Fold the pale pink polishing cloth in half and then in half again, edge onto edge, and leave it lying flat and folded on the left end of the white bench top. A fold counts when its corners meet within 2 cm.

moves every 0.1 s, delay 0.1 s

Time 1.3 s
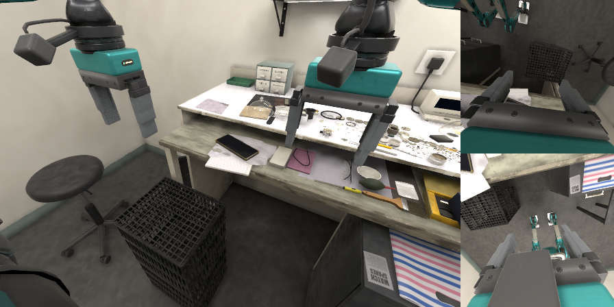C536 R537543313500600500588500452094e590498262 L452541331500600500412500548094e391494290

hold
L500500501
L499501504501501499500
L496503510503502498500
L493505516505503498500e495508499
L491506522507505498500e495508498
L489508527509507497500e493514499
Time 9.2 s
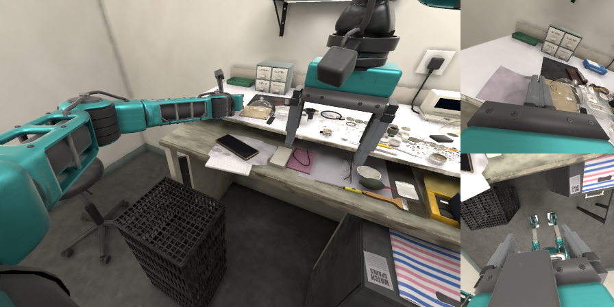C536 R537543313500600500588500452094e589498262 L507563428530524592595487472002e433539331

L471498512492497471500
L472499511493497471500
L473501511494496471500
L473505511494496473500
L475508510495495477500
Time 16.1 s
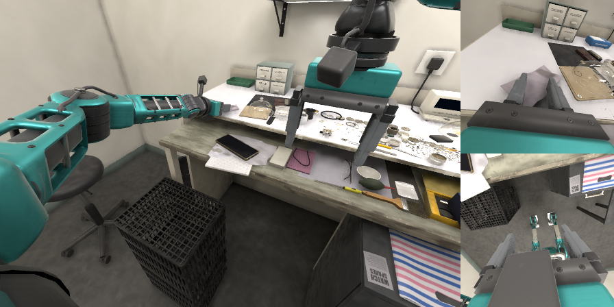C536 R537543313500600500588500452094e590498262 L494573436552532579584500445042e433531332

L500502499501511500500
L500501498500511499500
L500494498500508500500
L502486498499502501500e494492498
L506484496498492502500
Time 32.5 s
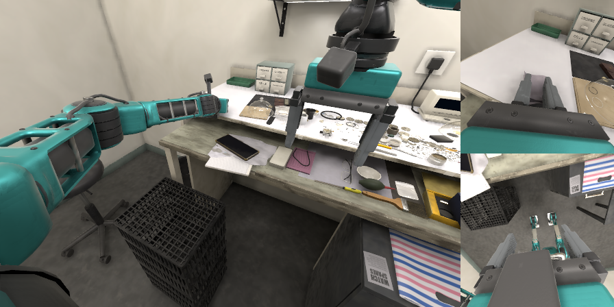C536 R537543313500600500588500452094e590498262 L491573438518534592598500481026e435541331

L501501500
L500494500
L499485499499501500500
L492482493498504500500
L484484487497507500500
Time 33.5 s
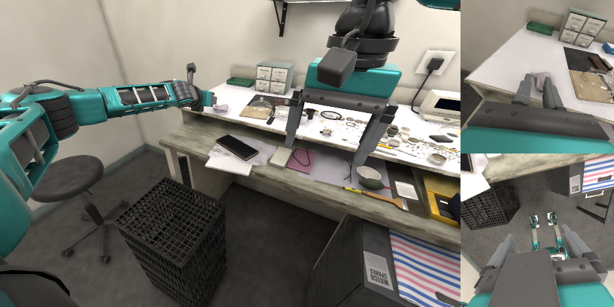C536 R537543313500600500588500452094e590498262 L481564430533540586594500465026e418532326

L498500499
hold
hold
hold
L485499496498501493540
L470498493497501486540
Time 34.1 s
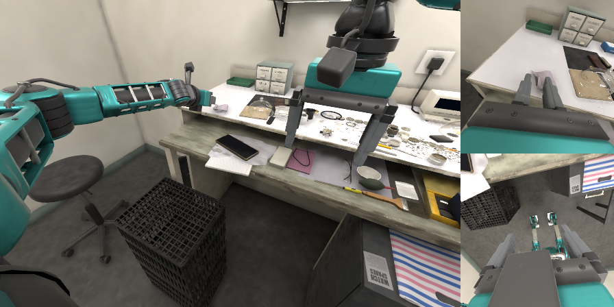C536 R537543313500600500588500452094e589498262 L481564429534540585593498463026e415531324

L462498492497501483540
L466499492497501484540
L474499494497500488540
L483500496498500492538
L488500497499501494500
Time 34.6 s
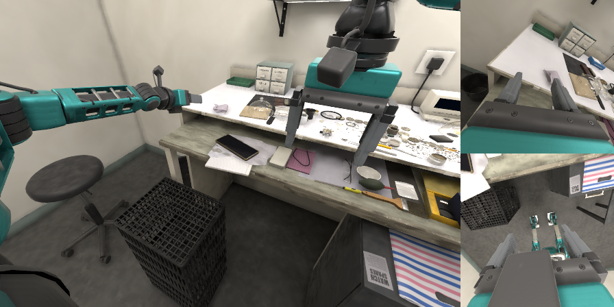C536 R537543313500600500588500452094e590498262 L463563426545534582589472464069e403529317

L488500497499500495500
L489500498498500495500
L491501498498500496500
L494500499
L498500500500501499500
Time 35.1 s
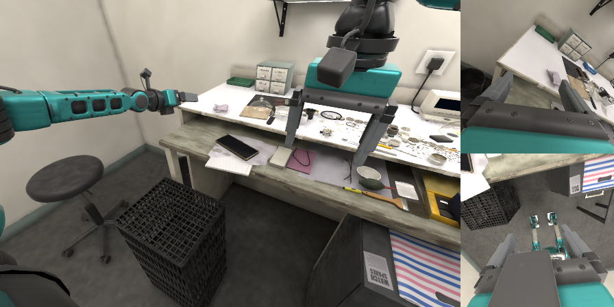C536 R537543313500600500588500452094e590498262 L458563424547532582586463465094e400529314

L500499500
hold
hold
hold
hold
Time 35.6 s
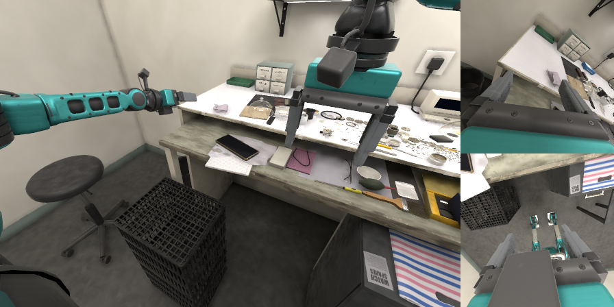C536 R537543313500600500588500452094e590498262 L457563424548532581585463464094e400530314

hold
hold
hold
hold
hold
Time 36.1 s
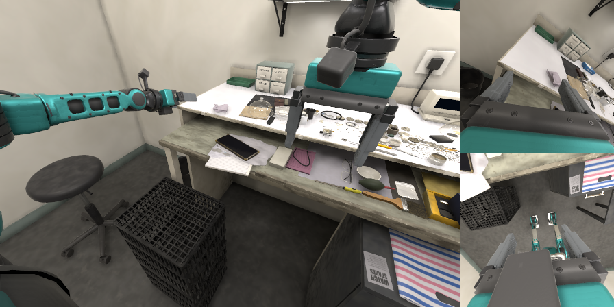C536 R537543313500600500588500452094e590498262 L457563424548532581585463464094e400530314

hold
hold
hold
hold
hold
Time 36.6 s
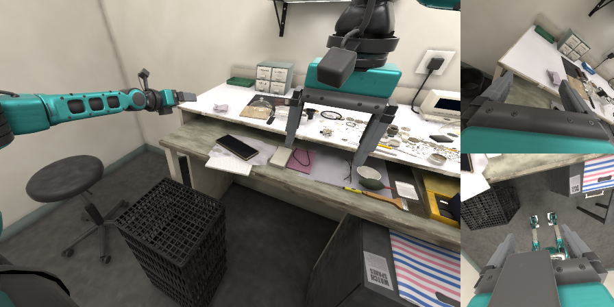C536 R537543313500600500588500452094e590498262 L457563424548532581585463464094e400530314

done
